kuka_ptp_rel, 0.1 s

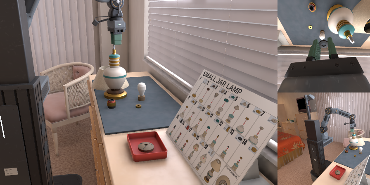R joints 78 19 93 0 67 -6, 153 -452 328, 0 0 -100, 95 30 0, 24. Torso joints 512. Base. Camera -1107 -350 498, 93 -16 -33, -17 -99 0

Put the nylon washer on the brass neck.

PTP_REL {A1 -2.17, A2 0.94, A3 -1.56, A4 0.15, A5 1.04, A6 0.93}
GRIP(20.3)
